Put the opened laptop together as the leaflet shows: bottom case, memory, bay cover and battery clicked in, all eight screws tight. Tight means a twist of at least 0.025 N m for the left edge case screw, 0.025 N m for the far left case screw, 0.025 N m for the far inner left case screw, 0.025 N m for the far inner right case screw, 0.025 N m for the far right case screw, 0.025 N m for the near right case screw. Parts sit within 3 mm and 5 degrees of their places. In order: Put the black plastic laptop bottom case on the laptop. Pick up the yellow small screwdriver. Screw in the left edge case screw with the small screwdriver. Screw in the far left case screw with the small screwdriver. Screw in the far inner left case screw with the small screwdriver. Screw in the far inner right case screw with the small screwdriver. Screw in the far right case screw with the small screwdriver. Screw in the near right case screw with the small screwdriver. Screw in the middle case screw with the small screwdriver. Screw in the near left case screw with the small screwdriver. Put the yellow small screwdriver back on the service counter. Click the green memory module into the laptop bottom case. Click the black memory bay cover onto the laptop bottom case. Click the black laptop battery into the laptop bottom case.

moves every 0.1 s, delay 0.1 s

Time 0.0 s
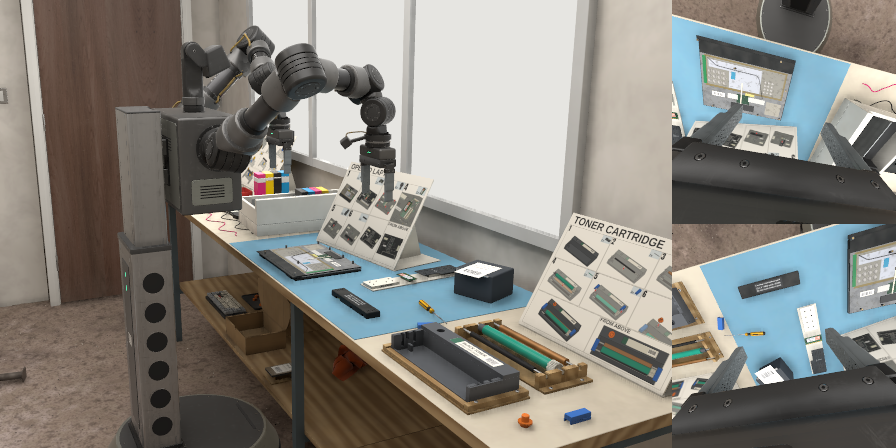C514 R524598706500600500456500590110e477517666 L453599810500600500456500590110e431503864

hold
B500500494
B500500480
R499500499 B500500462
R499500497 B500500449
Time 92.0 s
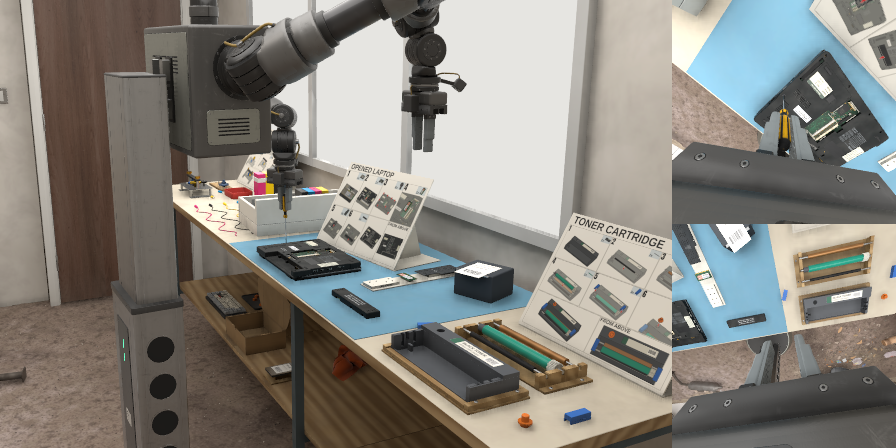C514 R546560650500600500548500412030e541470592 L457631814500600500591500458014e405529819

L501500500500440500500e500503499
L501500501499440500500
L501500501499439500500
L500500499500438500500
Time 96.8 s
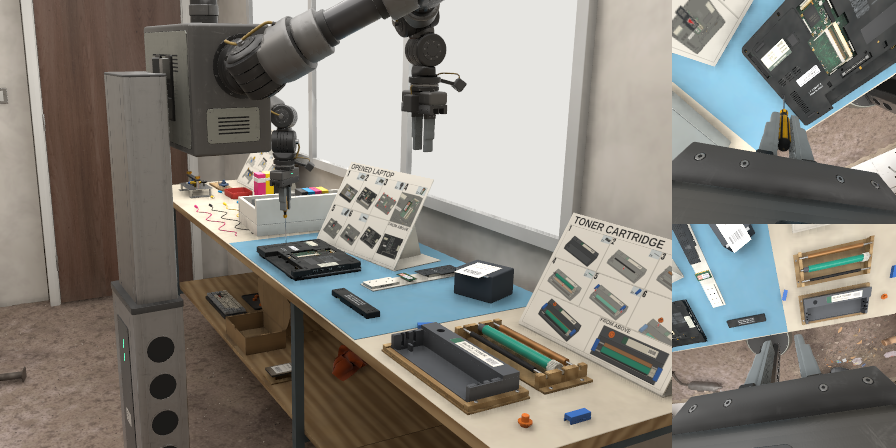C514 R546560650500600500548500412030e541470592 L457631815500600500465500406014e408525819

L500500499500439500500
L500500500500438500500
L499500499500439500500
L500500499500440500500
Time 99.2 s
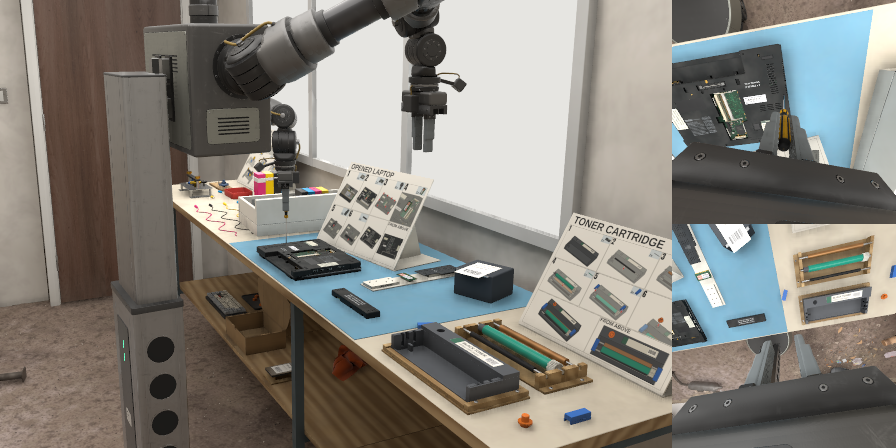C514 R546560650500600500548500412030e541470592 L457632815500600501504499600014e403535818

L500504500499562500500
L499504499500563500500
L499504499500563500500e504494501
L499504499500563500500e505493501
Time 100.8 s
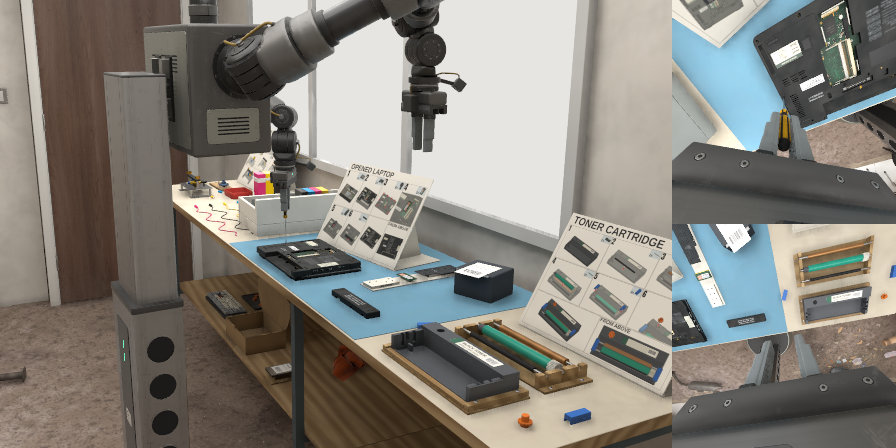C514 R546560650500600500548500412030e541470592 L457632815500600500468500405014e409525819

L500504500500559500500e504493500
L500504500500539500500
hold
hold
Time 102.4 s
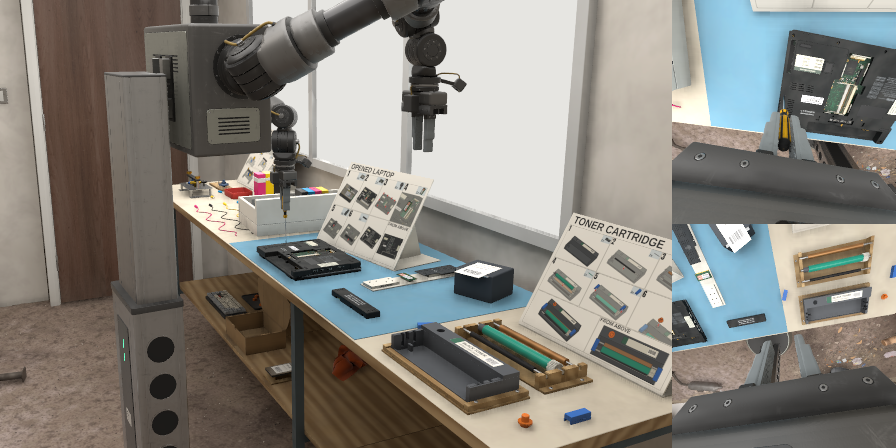C514 R546560650500600500548500412030e541470592 L457631815500600500548500412014e407527819

L500500500500439500500e498506499
L500500500500439500500
L501500499500439500500
L500500499500439500500
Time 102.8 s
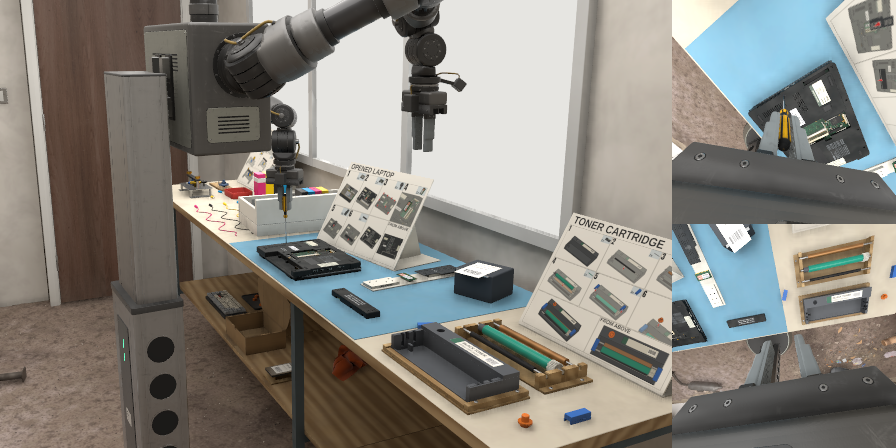C514 R546560650500600500548500412030e541470592 L457631815500600500598500478014e405529819

L501500500500438500500e500503500
L500500500500438500500
L500500500499440500500
L500499501499439500500
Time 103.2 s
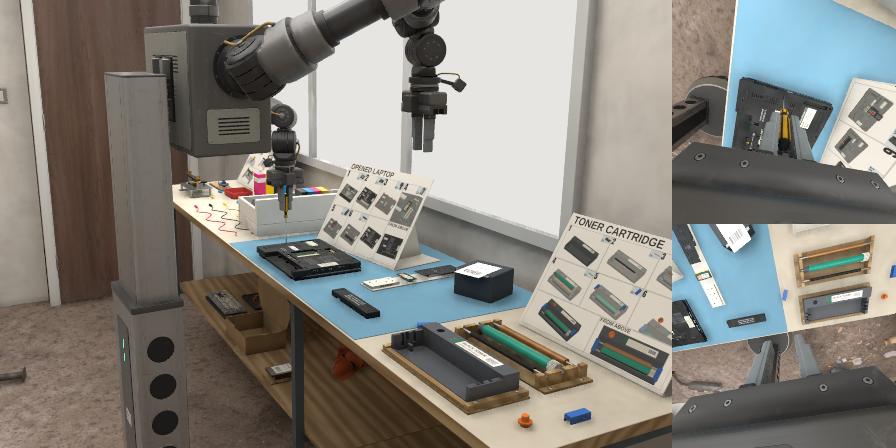C514 R546560650500600500548500412030e541470592 L457631814500600500580499559014e405531818

L500500501499439500500
L501501500500438501500
L501501500500439501500
L500500500500439500500e499504499
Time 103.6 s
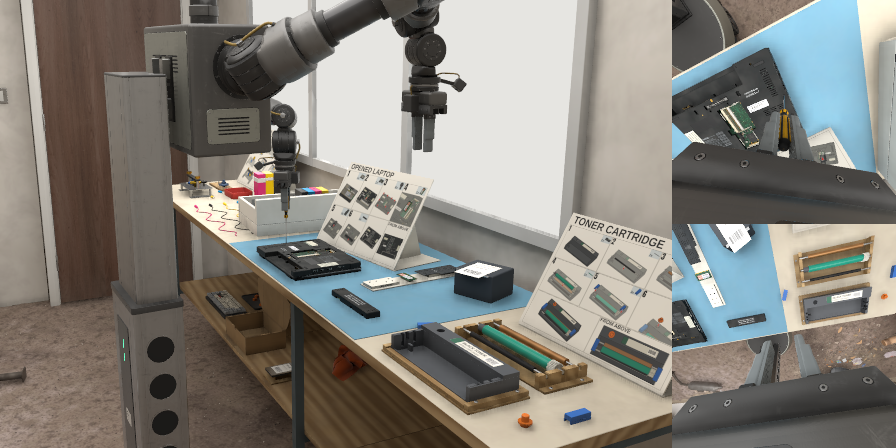C514 R546560650500600500548500412030e541470592 L457632815500600500507500600014e403534818

L500500500500443500500
L500502500500464500500
L500504500500489500500
L500504500500521500500
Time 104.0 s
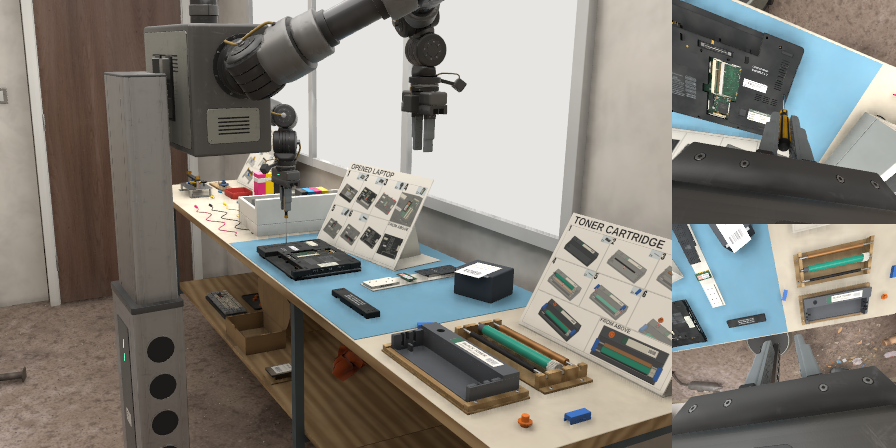C514 R546560650500600500548500412030e541470592 L457632815500600500447500585014e403536817

L500504499500545500500
L500504499500559500500e502495501
L500504500499562500500e503494501
L500504500499562500500e503494501
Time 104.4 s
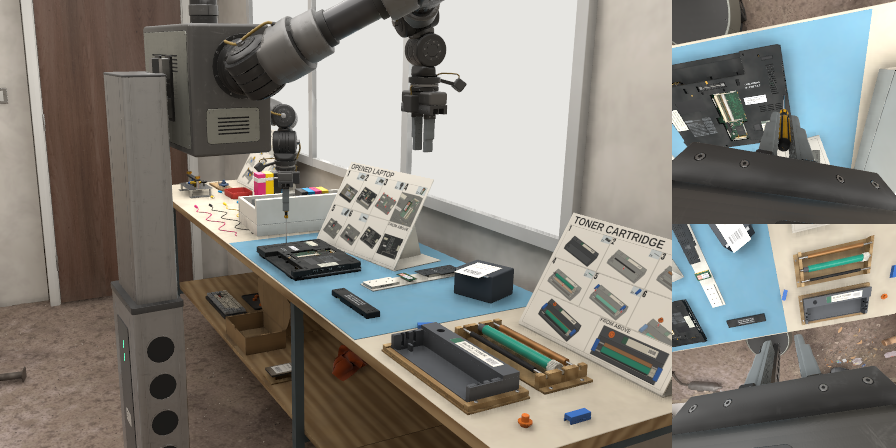C514 R546560650500600500548500412030e541470592 L457632815500600500504500600014e404535818

L500504499500562500500e503495501
L499504499500563499500e502495501
L500504499500563500500e502495501
L500504500499563500500e502494501
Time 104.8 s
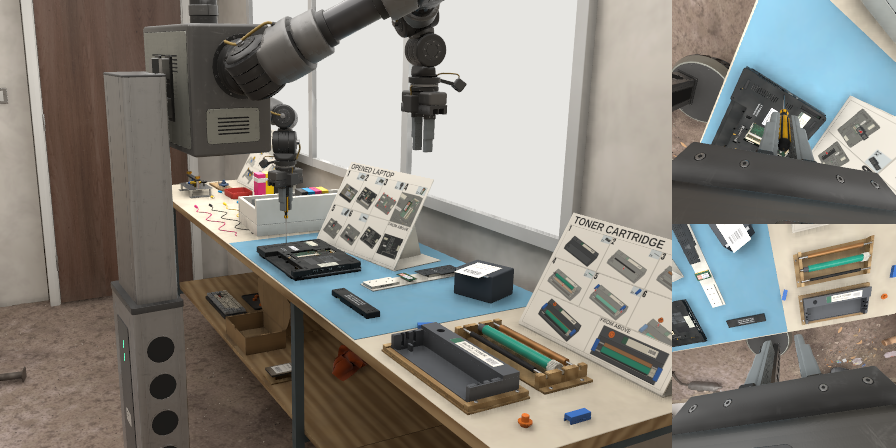C514 R546560650500600500548500412030e541470592 L457632814500600500578500563014e405532818

L500504500499563500500
L500504500499562500500
L498504499500563499500
L498504499500562499500
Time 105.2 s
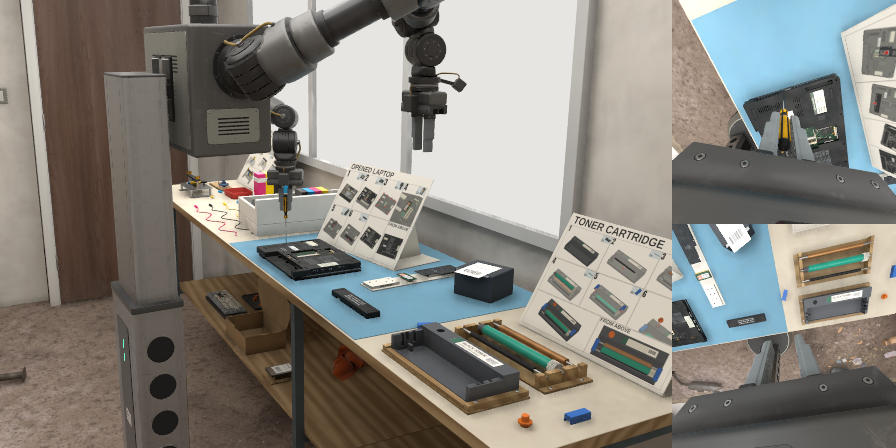C514 R546560650500600500548500412030e541470592 L457632814499600500598501481014e406530819

L499504500499562500500e502492501
L499504501499562500500
L499504501499562500500
L499504500500563500500
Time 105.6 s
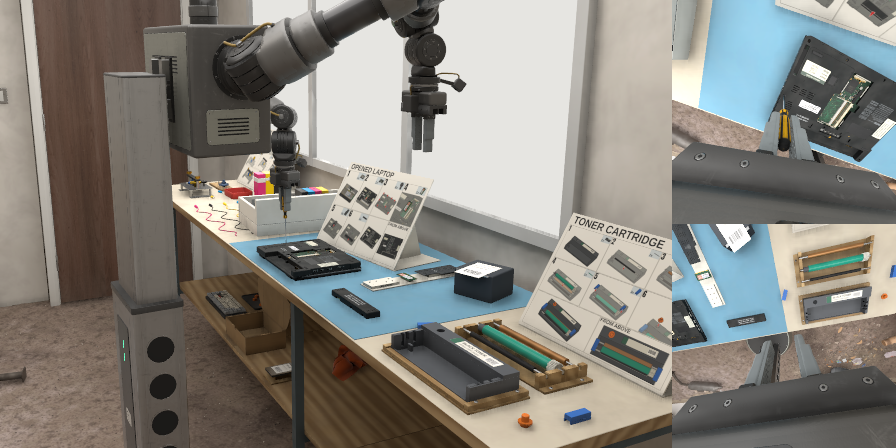C514 R546560650500600500548500412030e541470592 L457632815500600500551500414014e407527819

L500504500500563500500
L499504500500562500500e506492500
L500504501499563500500
L501504501499562501500
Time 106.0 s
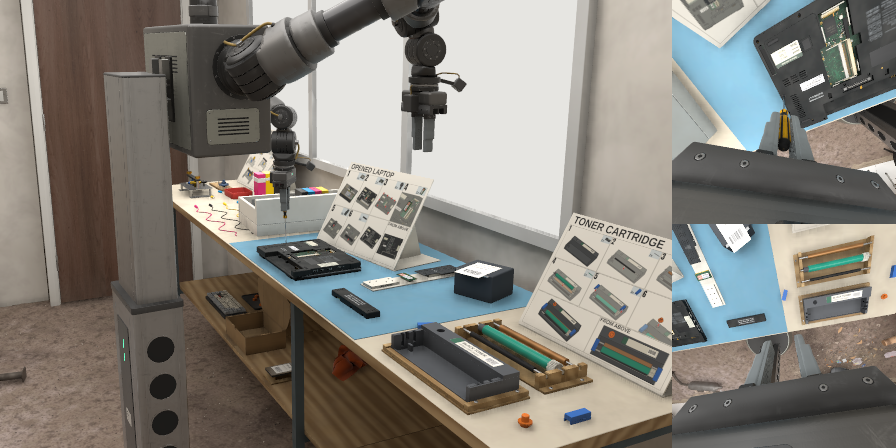C514 R546560650500600500548500412030e541470592 L457632815501600501468501405014e408525819

L501504500500559501500
L500504500500539500500
hold
hold
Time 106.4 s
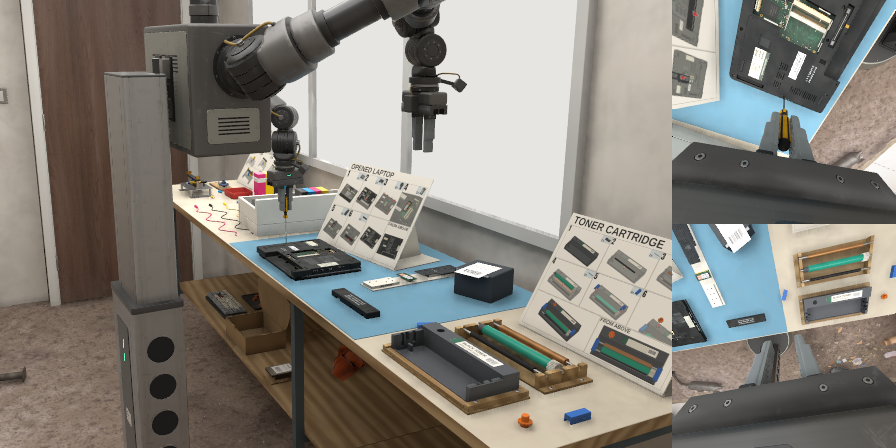C514 R546560650500600500548500412030e541470592 L457632815500600501417500444014e411522819

hold
hold
L500501500499501500500
L500499500499497500500
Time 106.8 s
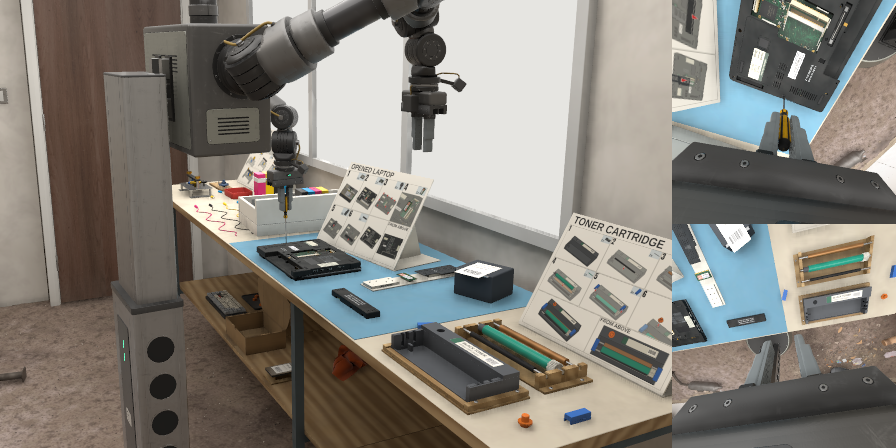C514 R546560650500600500548500412030e541470592 L457632815500600501417500445014e411522819

L500499501499477500500
L499499500500455500500
L499499500500443500500
L499499499500440500500e496506500
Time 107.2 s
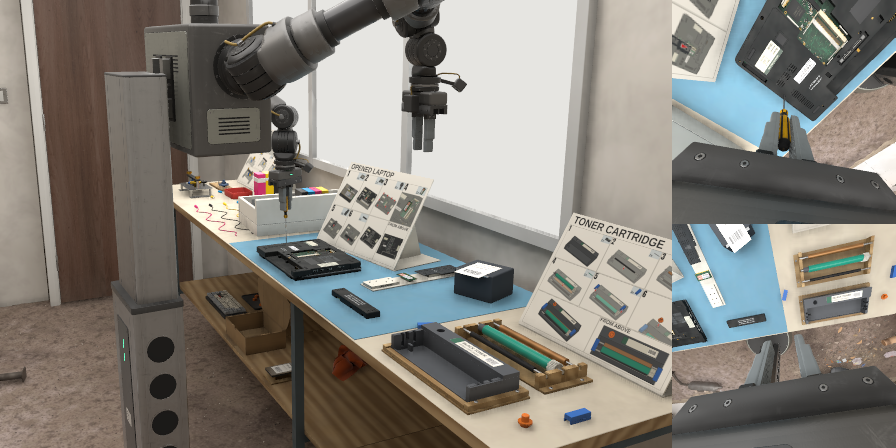C514 R546560650500600500548500412030e541470592 L457632815500600500446500416014e410523819

L500500499500439500500
L500500499500439500500
L500500500500439500500
L500500499500439500500e498503500
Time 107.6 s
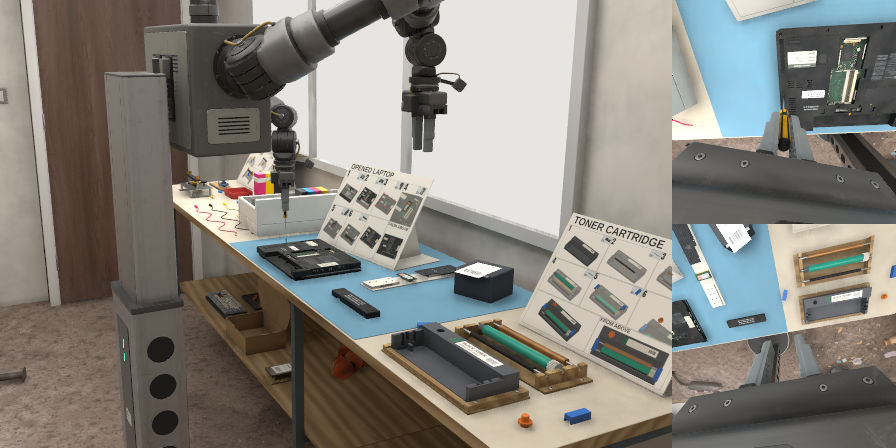C514 R546560650500600500548500412030e541470592 L457631815500600499528499404014e407526819

L499500499500439500500
L500500499500439500500
L501500500500439501500
L502500500500439501500
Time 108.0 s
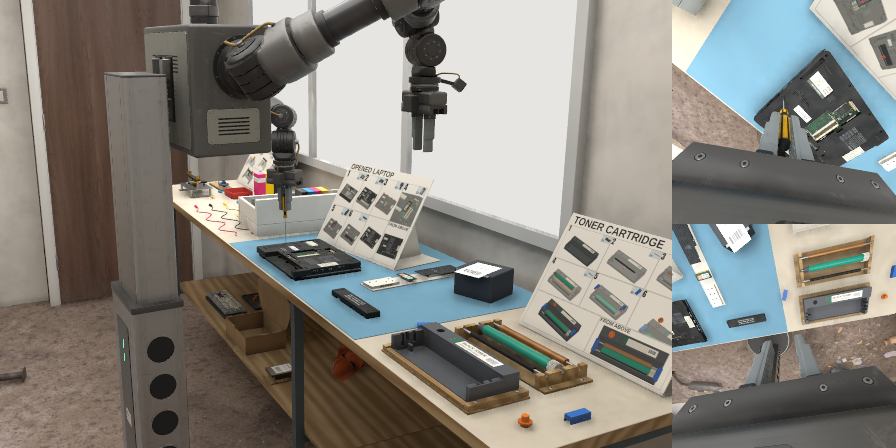C514 R546560650500600500548500412030e541470592 L457631815500600500591500458014e406528819

L501500500500439500500
L500500500500439500500
L500500500500438500500e498505499
L500500500500439500500
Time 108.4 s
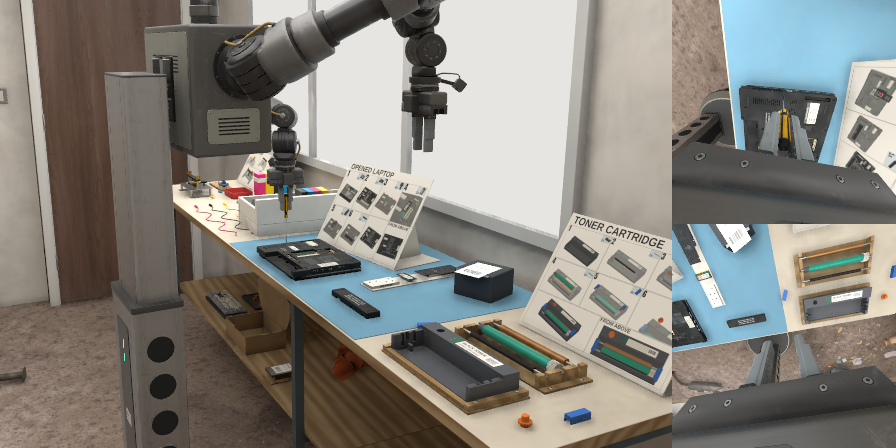C514 R546560650500600500548500412030e541470592 L457631815500600500591500541014e405531818

L500500500500439500500
L500500500500440500500
L500500500500439500500e499505499
L500500500500439500500
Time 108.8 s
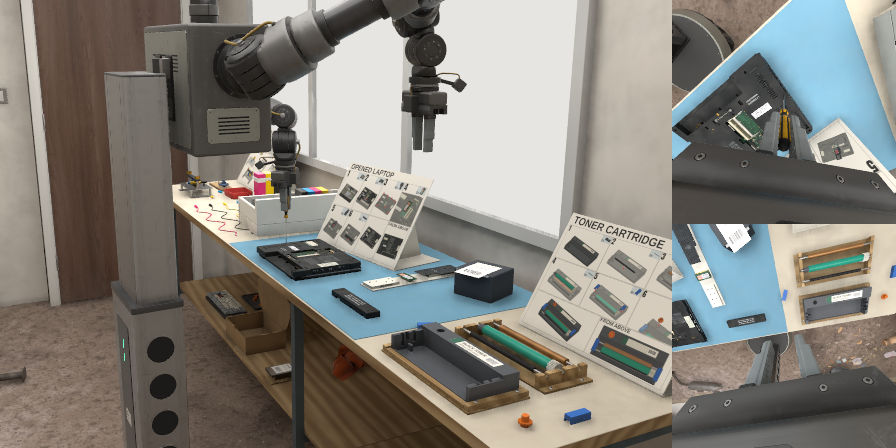C514 R546560650500600500548500412030e541470592 L457632815500600500529500596014e404534818

L500501501499438500500
L500501501499444500500e499505499
L500502500500463500500
L500504500500489500500
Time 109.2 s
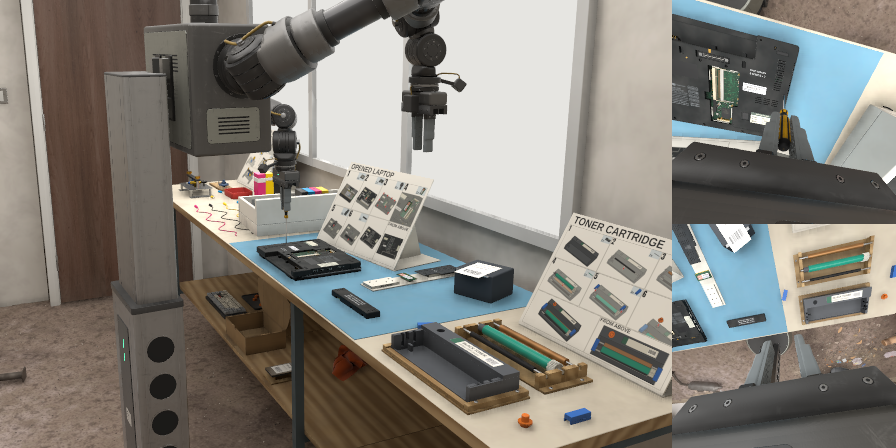C514 R546560650500600500548500412030e541470592 L457632815500600500451500587014e403536818

L500504499500521500500
L500504499500546500500
L500504499500559500500e503495501
L500504500499561500500e504494501
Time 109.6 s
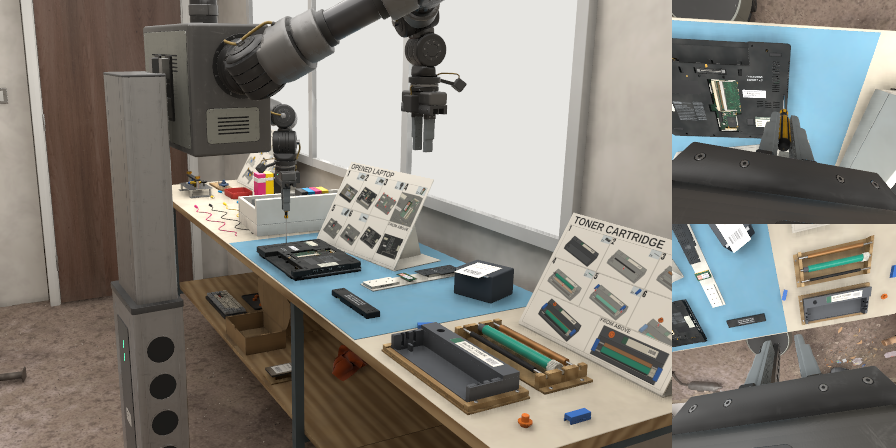C514 R546560650500600500548500412030e541470592 L457632815500600500483500599014e403535818

L500504499500562500500e503494501
L500504499500562500500e503495501
L500504499500563500500e503495501
L499504499500563500500e502495501
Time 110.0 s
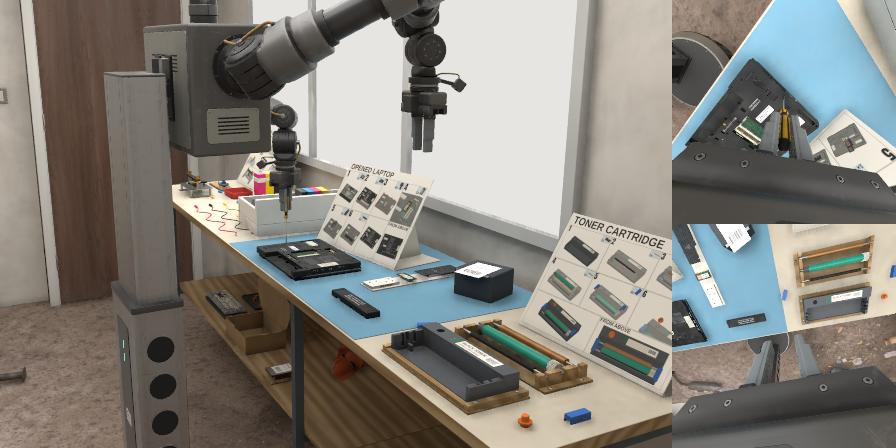C514 R546560650500600500548500412030e541470592 L457632815500600500563500578014e405532818

L500504500499563500500e502494501
L499504500499563500500
L499504500499563500500
L498504500500562499500
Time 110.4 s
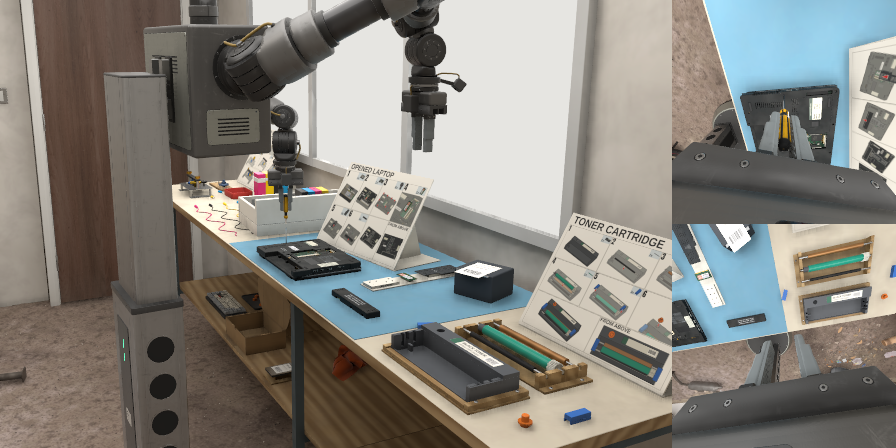C514 R546560650500600500548500412030e541470592 L457632814500600500600500503014e406530819

L499504499500563500500
L499504500500563500500e504494500
L499504501499563500500e507493500
L499504501499563500500e505494500
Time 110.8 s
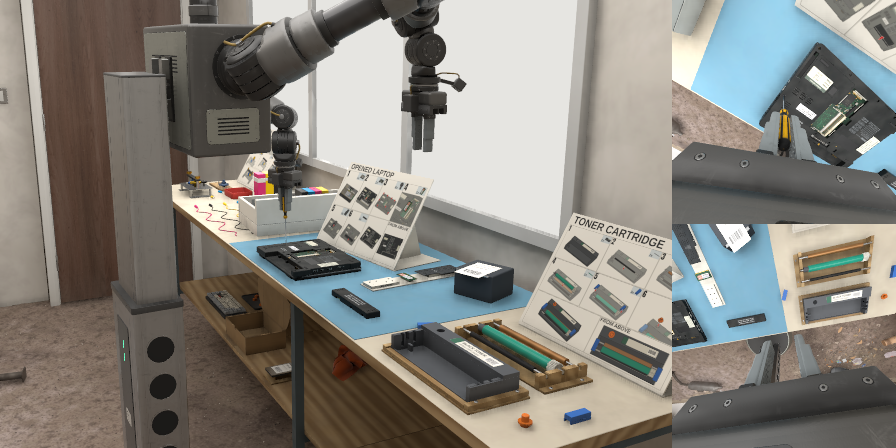C514 R546560650500600500548500412030e541470592 L457632814500600501568501427014e407528819

L500504500500563500500e506495500
L500504500500563500500e506494500
L500504501499563500500
L500504501499562500500
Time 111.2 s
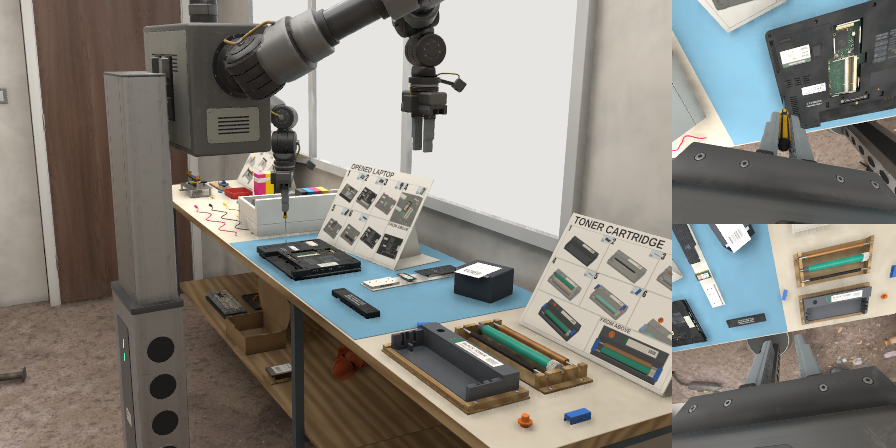C514 R546560650500600500548500412030e541470592 L457632815500600500489500401014e409525819

L500504501499562500500
L499504500500559499500e501502500
L499504500500538499500e499504500
L500504499500517500500
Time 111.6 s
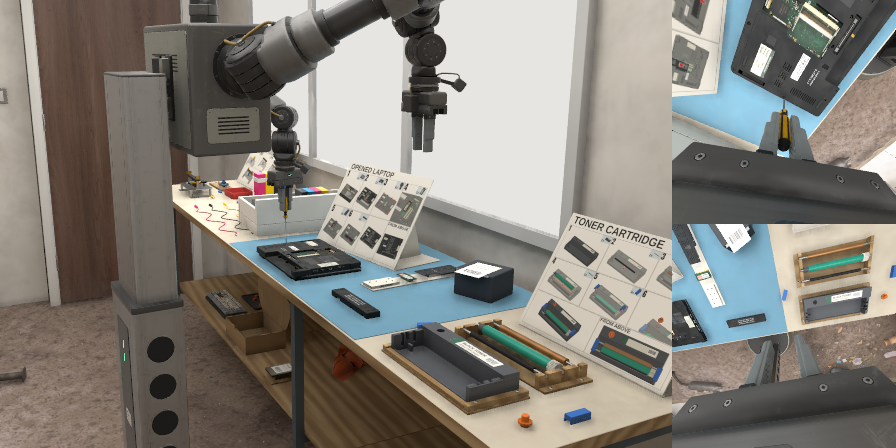C514 R546560650500600500548500412030e541470592 L457632815500600500421500439014e410523819

hold
L500504500
hold
L500503500
L499500501499501499500
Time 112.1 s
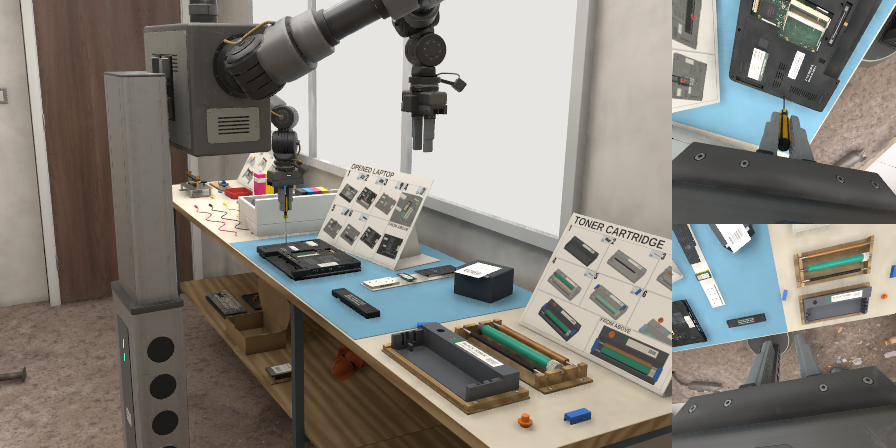C514 R546560650500600500548500412030e541470592 L457632815499600501417500445014e411523819

L499499500499488499500
L500499500499465500500
L499499499500448500500
L499499499500440500500
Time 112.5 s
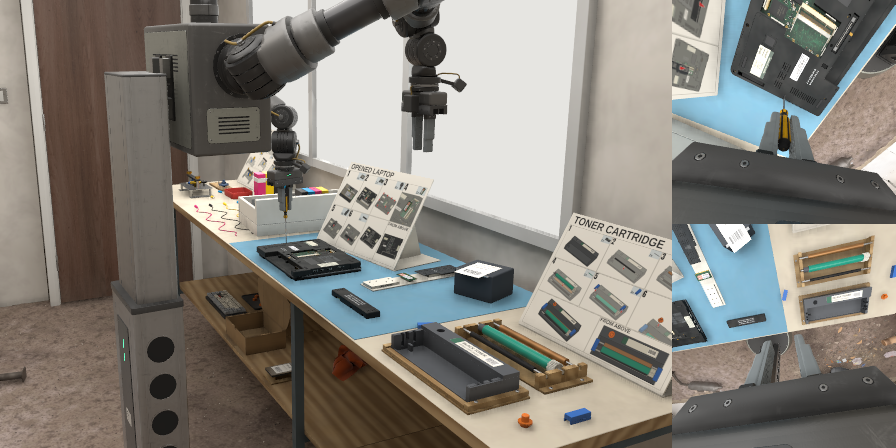C514 R546560650500600500548500412030e541470592 L457632815500600500430500429014e409524819

L499499499500439500500
L500500499500439500500
L500500500500439500500e497503500
L500500500500439500500
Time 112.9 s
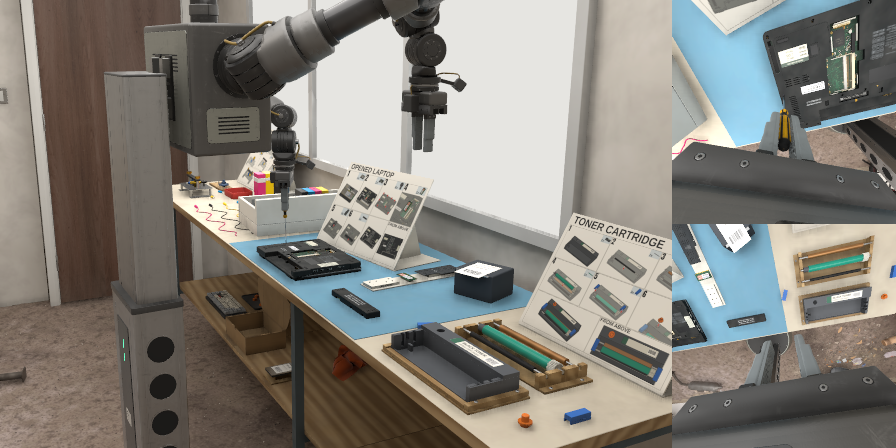C514 R546560650500600500548500412030e541470592 L457631815500600500506500400014e407527819

L500500499500439500500
L500500499500439500500
L500500499500439500500
L501500499500438500500
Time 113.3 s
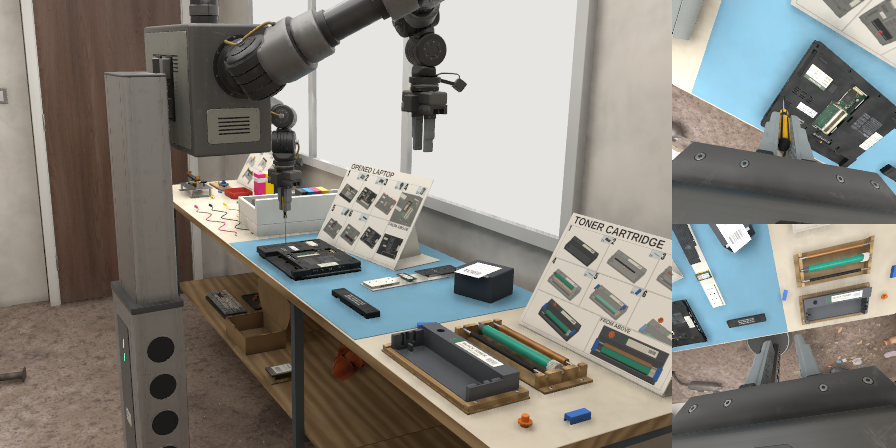C514 R546560650500600500548500412030e541470592 L457632814500600500579500439014e405529819

L501500501499439500500e500505499
L500500501499440500500
L501500500500439500500
L501500500500439501500
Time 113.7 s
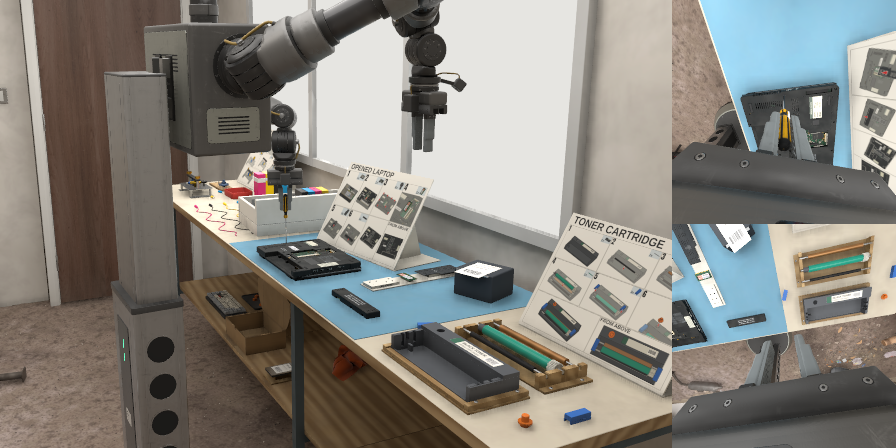C514 R546560650500600500548500412030e541470592 L457631815501600500598499521014e404531818

L501500499500438500500e500505499
L500500500500438500500
L500500500500439500500
L499500501499439500500
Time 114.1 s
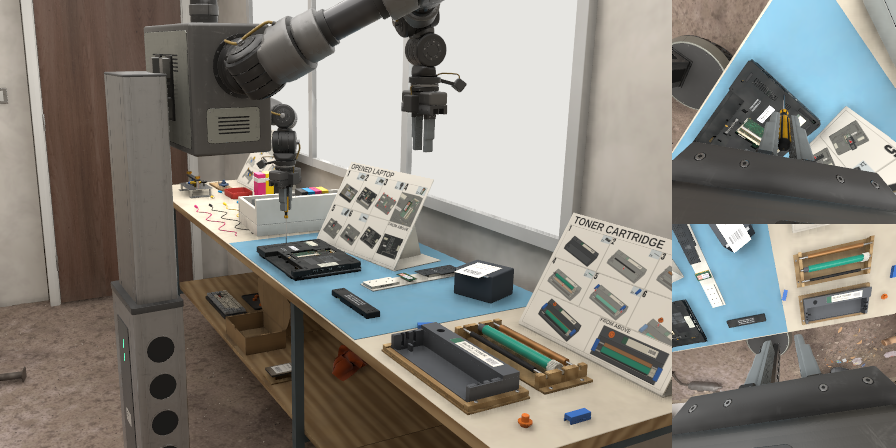C514 R546560650500600500548500412030e541470592 L457632814500600500548500588014e404534818

L500501501499440500500
L500501500500439500500e499505499
L500501500500451500500
L500503500500474500500
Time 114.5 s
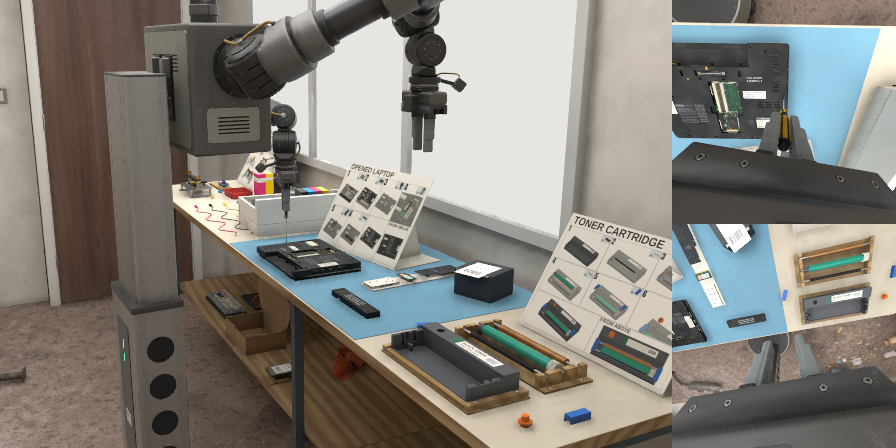C514 R546560650500600500548500412030e541470592 L457632815500600500466500594014e403537817

L500504500500505500500
L500504500500535500500
L500504500500554500500
L500504499500561500500e504492502
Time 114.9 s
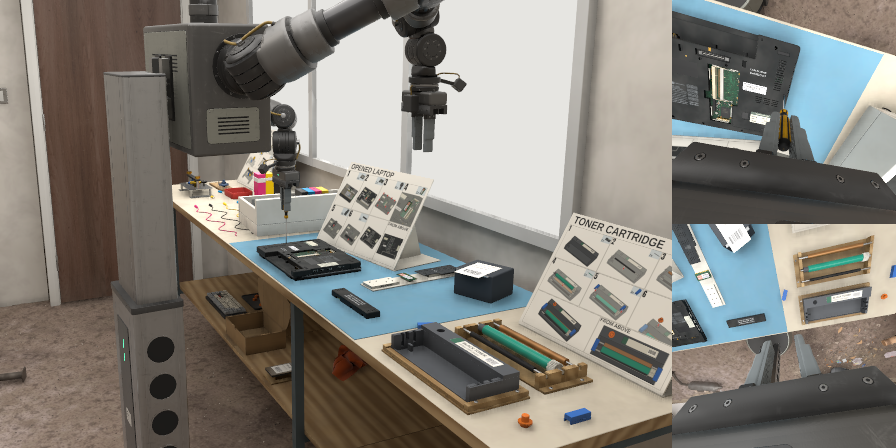C514 R546560650500600500548500412030e541470592 L457632815500600500464500593014e403537817

L500504499500562500500e504492502
L500504499500563500500
L500504499500563500500
L500504499500563500500
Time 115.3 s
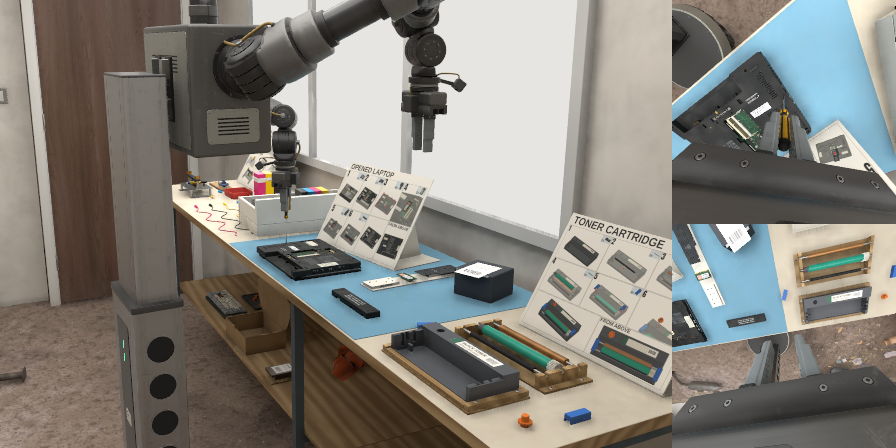C514 R546560650500600500548500412030e541470592 L457632815500600500545500589014e404534818

L500504501499563500500
L499504500499562500500
L499504499500562500500e503493501
L500504499500562500500e503491501
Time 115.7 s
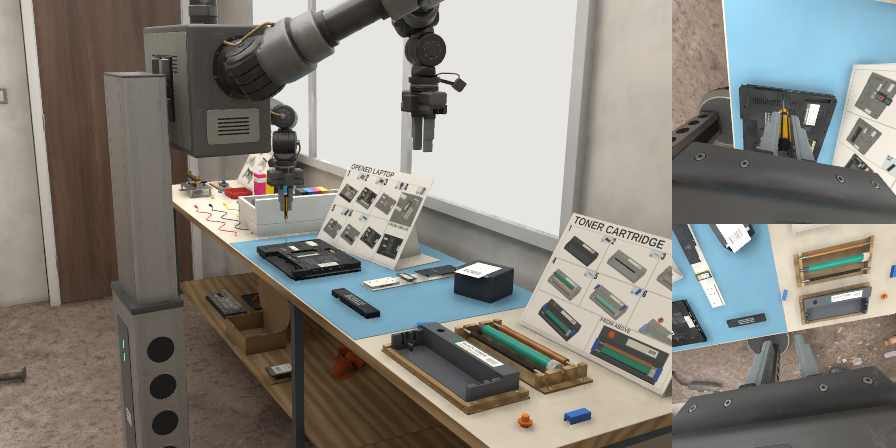C514 R546560650500600500548500412030e541470592 L457632815500600500597500524014e405532818

L499504501499563500500
L499504501499563500500
L500504501499562500500
L500504500500563500500
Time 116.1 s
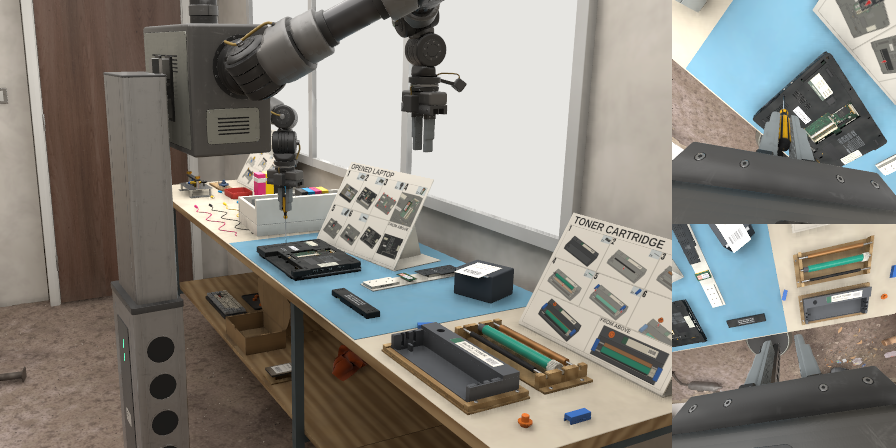C514 R546560650500600500548500412030e541470592 L457632815500600500582500443014e406529819

L498504500500562499500e502492501
L499504501499562499500
L500504501499562500500
L500504500500562500500
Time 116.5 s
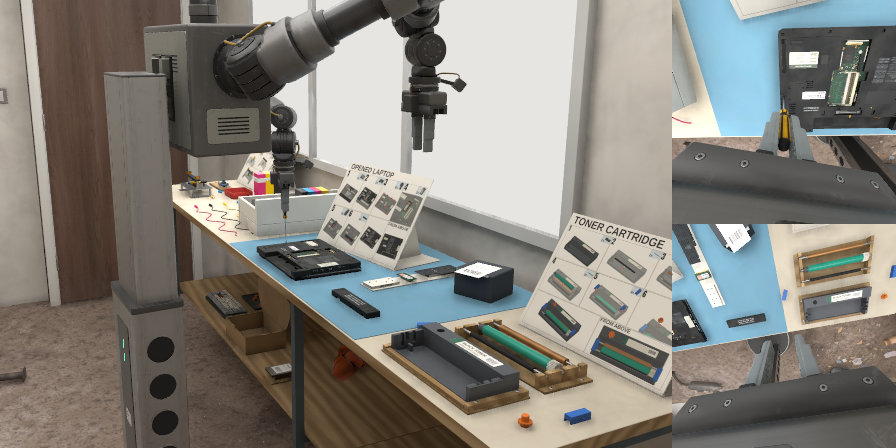C514 R546560650500600500548500412030e541470592 L457632815500600500510500401014e408526819

L500504500500562500500
L500504500500563500500
L500504501499550500500
L500504501499527500500
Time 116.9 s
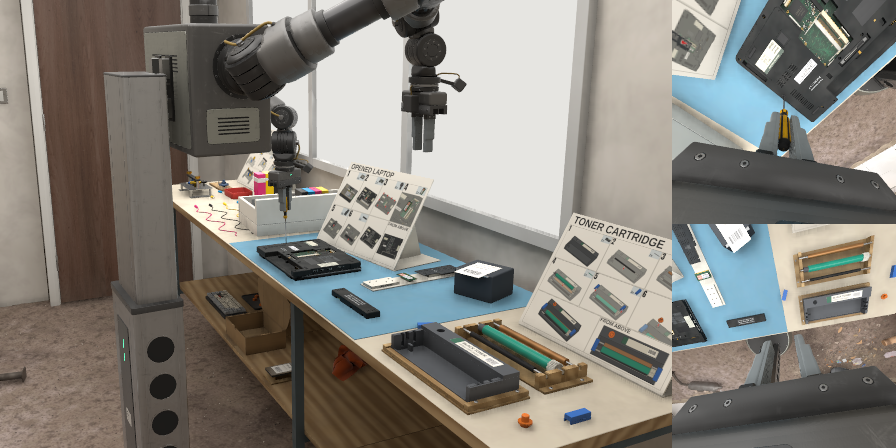C514 R546560650500600500548500412030e541470592 L457632815500600501432500427014e409524819

hold
hold
hold
L499501500
L500499499500497500500
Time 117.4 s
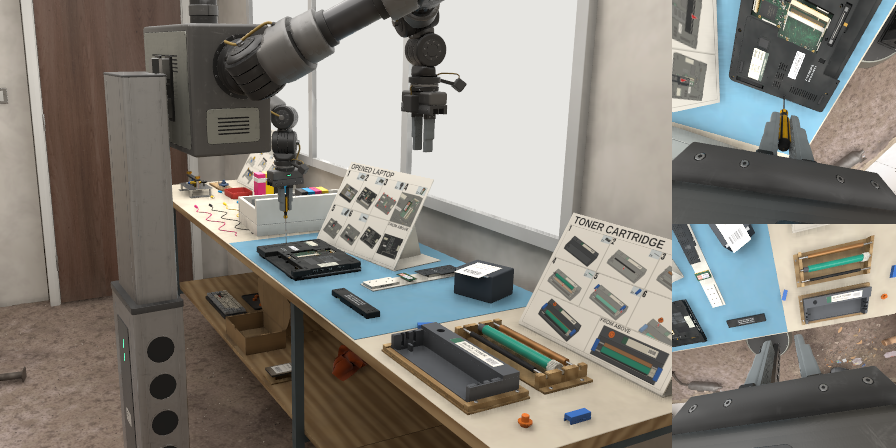C514 R546560650500600500548500412030e541470592 L457632815500600500417500444014e410523819

L500499499500477500500e499499500
L499499499500455500500
L499499500500443500500
L499499500500440500500
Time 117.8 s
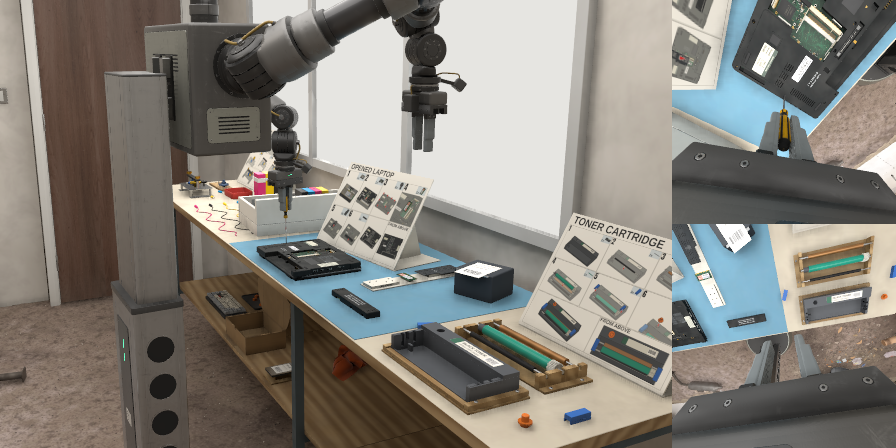C514 R546560650500600500548500412030e541470592 L457632815500600500437500422014e409524819

L500500500500440500500
L500501499500439500500e497505500
L500500499500439500500
L501499499500439500500
